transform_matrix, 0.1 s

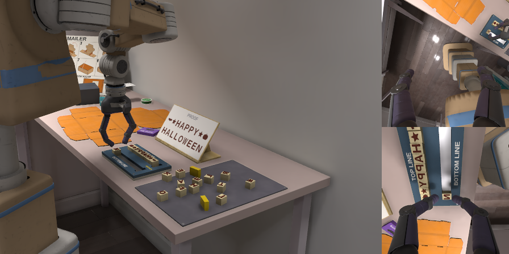R 369 -89 53, 0 0 -100, -84 55 0, 26, tips 0 -22 145, 0 21 146. L 282 204 368, 0 0 -100, 0 -100 0, 126, tips 0 75 146, 0 -74 147. Base. Camera -636 -821 515, 85 41 -32, 44 -90 1
right matrix: -0.548 -0.836 0.002 0.369 -0.836 0.548 -0.004 -0.089 0.002 -0.004 -1.000 0.053; gripper: 0.026; thumb: 0.000 -0.022 0.145; index: 0.000 0.021 0.146
left matrix: 1.000 0.002 -0.002 0.282 0.002 -1.000 -0.003 0.204 -0.002 0.003 -1.000 0.368; gripper: 0.126; thumb: 0.000 0.075 0.146; index: 0.000 -0.074 0.147
base: 0.000 0.000 0.000

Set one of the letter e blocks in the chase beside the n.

right matrix: -0.764 -0.646 -0.002 0.361 -0.646 0.764 -0.003 -0.137 0.003 -0.001 -1.000 0.058; gripper: 0.029; thumb: 0.000 -0.023 0.146; index: 0.000 0.022 0.147
left matrix: 1.000 0.002 -0.001 0.282 0.002 -1.000 -0.001 0.204 -0.001 0.001 -1.000 0.368
